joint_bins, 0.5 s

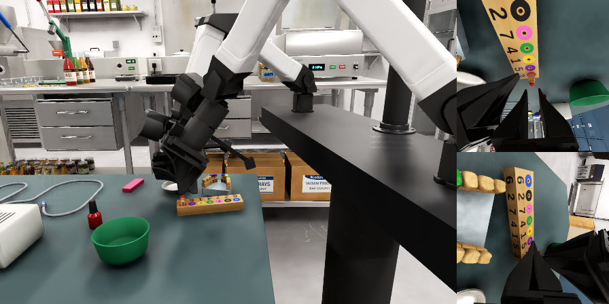R joints 20 58 100 -5 38 39, 417 -8 43, 0 84 -54, 9 54 84, 0. L joints 42 43 103 6 115 38, 441 18 60, 61 2 -79, -4 100 0, 18. Camera 417 633 325, -12 -95 -29, -99 13 -2

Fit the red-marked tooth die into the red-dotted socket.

129 133 126 124 127 129 0 128 131 129 124 128 128 61
